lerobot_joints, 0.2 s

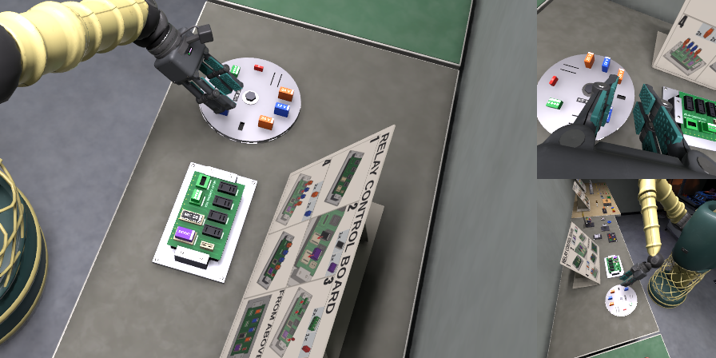R joints 133 11 46 115 68 63 122, 764 17 102, 72 -19 -67, -25 -97 0, 35. Torso joints 532. Camera 765 -837 1296, 6 49 -87, 100 2 8
{"j1.pos": 132.5, "j2.pos": 10.5, "j3.pos": 46.4, "j4.pos": 115.0, "j5.pos": 68.4, "j6.pos": 63.1, "j7.pos": 122.2, "grip.pos": 31, "t1.pos": 531.5}

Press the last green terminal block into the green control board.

{"j1.pos": 130.4, "j2.pos": 5.9, "j3.pos": 48.4, "j4.pos": 110.4, "j5.pos": 70.1, "j6.pos": 64.1, "j7.pos": 122.6, "grip.pos": 31, "t1.pos": 531.5}
